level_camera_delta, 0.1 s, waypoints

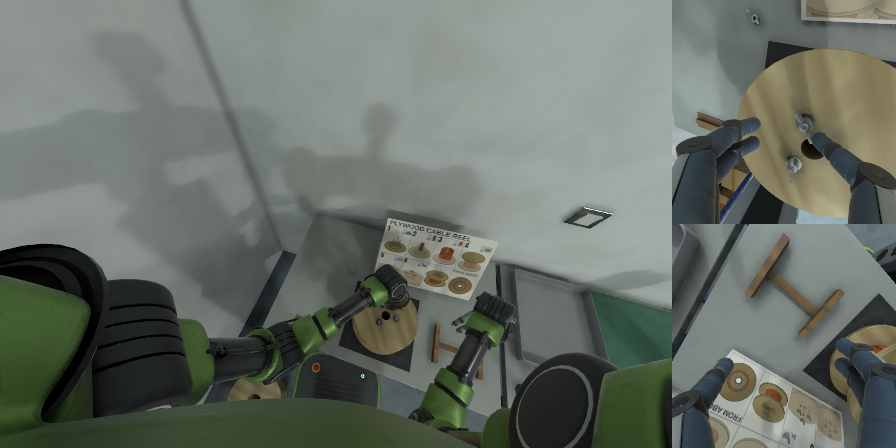R 464 845 180, 0 100 0, -90 0 -43, 112, tips 0 -65 145, 12 64 147, -12 64 147. L 159 882 237, -27 96 6, 94 28 -20, 56, tips 0 39 146, 12 -34 146, -12 -34 146. Base. Camera 1033, 0 83 56, 100 0 0

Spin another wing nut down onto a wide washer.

R499500500501499499501t500500500i500500500m500500500 L478501496500501500498t500498500i500500500m500500500 B500500500
